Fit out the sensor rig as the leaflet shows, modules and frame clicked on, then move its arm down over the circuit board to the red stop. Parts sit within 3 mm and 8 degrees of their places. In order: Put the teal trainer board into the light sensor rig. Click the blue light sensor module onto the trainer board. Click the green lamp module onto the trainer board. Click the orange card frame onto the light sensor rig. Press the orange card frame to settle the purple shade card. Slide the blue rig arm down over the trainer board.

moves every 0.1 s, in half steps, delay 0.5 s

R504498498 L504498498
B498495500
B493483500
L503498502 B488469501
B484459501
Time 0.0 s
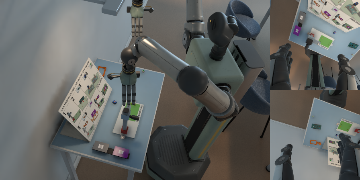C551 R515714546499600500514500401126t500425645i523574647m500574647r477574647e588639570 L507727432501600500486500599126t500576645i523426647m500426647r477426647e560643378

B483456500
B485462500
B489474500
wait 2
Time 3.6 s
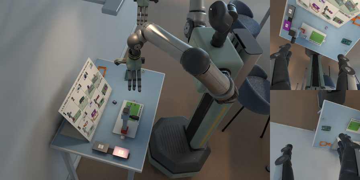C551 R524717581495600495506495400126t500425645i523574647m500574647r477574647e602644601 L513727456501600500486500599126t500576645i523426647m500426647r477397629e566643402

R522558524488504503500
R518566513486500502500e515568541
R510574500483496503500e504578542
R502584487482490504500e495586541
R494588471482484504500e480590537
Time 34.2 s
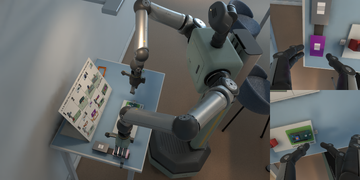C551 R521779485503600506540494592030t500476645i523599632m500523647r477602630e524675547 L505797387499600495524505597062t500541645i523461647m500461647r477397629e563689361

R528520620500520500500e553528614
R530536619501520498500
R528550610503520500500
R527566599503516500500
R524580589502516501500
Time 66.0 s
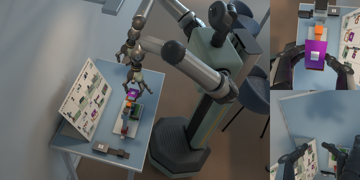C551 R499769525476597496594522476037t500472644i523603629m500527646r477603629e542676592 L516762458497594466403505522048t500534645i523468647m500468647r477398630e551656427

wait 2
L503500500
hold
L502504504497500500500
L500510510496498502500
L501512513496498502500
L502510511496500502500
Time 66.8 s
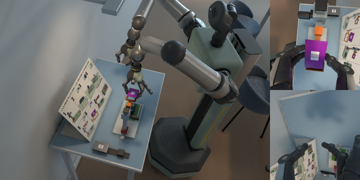C551 R499769525476597496594522476037t500472644i523603629m500527646r477603629e542676592 L516762457497594466403505522048t500534645i523468647m500468647r477398630e551656426

L504506505
hold
hold
hold
hold
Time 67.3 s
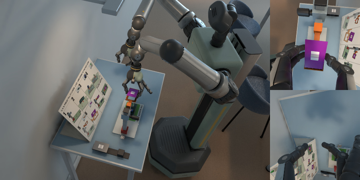C551 R499769525476597496594522476037t500472644i523603629m500527646r477603629e542676592 L516765460496593462402505521048t500534645i523468647m500468647r477398630e550658431

L500502500
L502506501500498500500
L503506502
L503504502
hold
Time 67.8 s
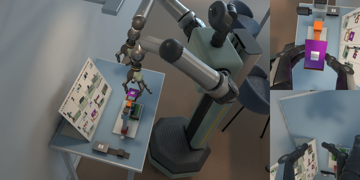C551 R499769525476597496594522476037t500472644i523603629m500527646r477603629e542676591 L516765460496593462402505521048t500534645i523468647m500468647r477398630e549658432

hold
hold
hold
Lt500500501
hold
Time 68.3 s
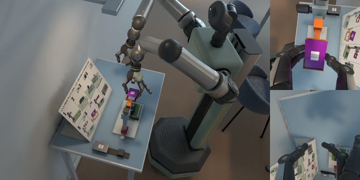C551 R499769525476597496594522476037t500472644i523603629m500527646r477603629e542676592 L516766461497593462402505520048t500534645i523468647m500468647r477398630e549659433

hold
L504500498t500504500i500496500m500496500
L504502498t500509500i500493500m500493500
Lt500510500m500494500
Lt500509500
Lt500502500
Lt500499500
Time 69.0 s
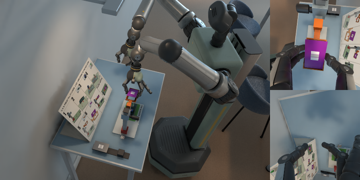C551 R499769525476597496594522476037t500472644i523603629m500527646r477603629e542676592 L516766461496593462402505520049t500534645i523468647m500468647r477398630e549659433

hold
hold
hold
hold
hold
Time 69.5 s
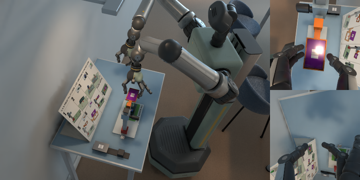C551 R499769525476597496594522476037t500472644i523603629m500527646r477603629e542676591 L516767461497593462402505520063t500542645i523461647m500461647r477398630e549659433

L503482502502496501500t500497500i500503500m500503500
L506464502504492505500t500495500i500505500m500505500
L509456492508480513500e528460479
L512456477511468518500t500495500i500505500m500505500e532456456
L514460461517456520500t500495500i500505500m500505500e524468423
L516466447522448524500t500495500i500505500m500505500
L515476442522446524500t500494500i500505500m500505500
L515480439523444522500t500494500i500505500m500505500
L514484441525444521500t500494500i500505500m500505500
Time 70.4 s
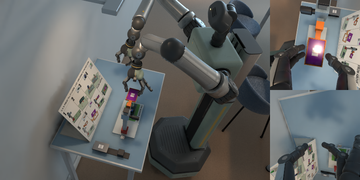C551 R499769525476597496594522476037t500472644i523603629m500527646r477603629e542676591 L518759460494594466400495506054t500537645i523466647m500466647r477398630e554652427

L514488441527442520500t500494500i500505500m500505500
L515492439527444517500t500494499i500505500m500505500
L515494436528442516500t500494499i500505500m500505500e551524396
L512498437529442511500t500494500i500505500m500505500e553538397
L511500438530446510500t500495500i500505500m500505500e553552400
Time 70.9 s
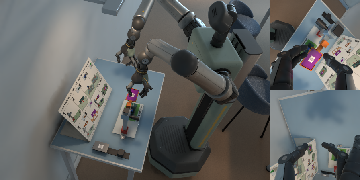C551 R499769525476597496594522476037t500472644i523603629m500527646r477603629e542676592 L520752446487597481411480458040t500531645i523472647m500473647r477398630e561650396

L510506446526452509500t500495500i500505500m500505500
L508512456521460505500t500495500i500505500m500505500
L503516472515472503500t500495500i500505500m500505500
L499518484510484503500t500495500i500505500m500505500
L499512494504492501500t500495500i500505500m500505500
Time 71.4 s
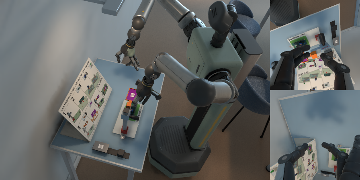C551 R499769525476597496594522476037t500472644i523603629m500527646r477603629e542676592 L523751430478598498450487414025t500523645i523479647m500480647r477398630e575659367

Lt500495500i500505500m500505500
Lt500495500i500505500m500505500
Lt500495500i500505500m500505500
L503498500t500495500i500505500m500505500
Lt500495500i500504500m500504500
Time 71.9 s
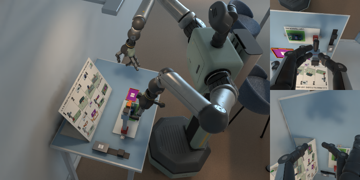C551 R499769525476597496594522476037t500472644i523603629m500527646r477603629e542676592 L523755421473596507477500403010t500515645i523487647m500488647r477398630e582668356

L503502500t500495498i500505498m500505498
L499516502t500483491i500513493m500514493r500502502
L496532502t500488494i500509496m500511495r500508507
L496538499t500496498i500501500m500506498r500508507
L497536500t500499500i500494504m500504499r500508506
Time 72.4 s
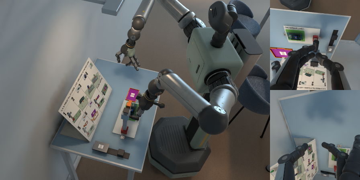C551 R499769525476597496594522476037t500472644i523603629m500527646r477603629e542676592 L523755421473596506477500403000t500509645i523494647m500494647r477398630e582668356

L500532500t500500499i500495503r500504503e485512504
L503532500t500499499m500504498r500500499e488510503
L503540500r500496497
L501558498t500496498i500497501m500506497r500494496
L500570497t500495498m500506498r500493495
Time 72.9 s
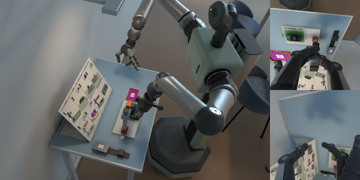C551 R499769525476597496594522476037t500472644i523603629m500527646r477603629e542676592 L522762421474596506477500403000t500506644i523502643m500493647r477405636e578671356

L501574498i500498501r500494495
L501574498t500495499m500508498r500496497e475560494
L501572498
L501572498
L501570498
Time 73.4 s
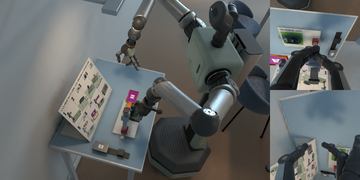C551 R499769525476597496594523476037t500472644i523603629m500527646r477603629e542676591 L522775421473596506477500403000t500508644i523501643m500492647r477405636e574676357

L501558498
L501544498
L501534498
L501528498
L501520498
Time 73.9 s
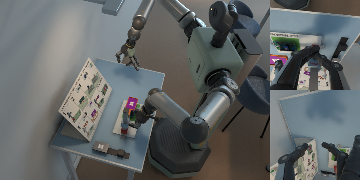C551 R499769525476597496594523476037t500472644i523603629m500527646r477603629e542676591 L522792421473596507476500403000t500508645i523501644m500492647r477402633e568689356

hold
hold
L502504497i500498501m500507497r500499499
L504488498t500502500i500491503m500500499r500498498
L510462497t500515500i500478503m500487499r500497497
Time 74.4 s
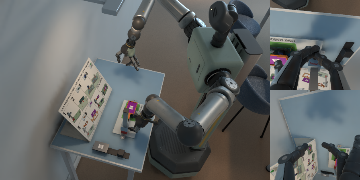C551 R499769525476597496594523476037t500472644i523603629m500527646r477603629e542676591 L522798421473596507477500403000t500508645i523501644m500492647r477402633e567693356

L518436496t500524501i500474502m500478500
L525424496t500522500i500477500m500479500r500495495
L524422498i500486500
L522428497
L518436496i500497500
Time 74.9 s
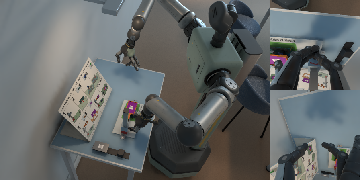C551 R498770525476597496594522476037t500472644i523603629m500527646r477603629e542676592 L522794421473596507477500403002t500510645i523493646m500491647r477403634e568691356

L514450498
L511468498
L506484499
hold
hold
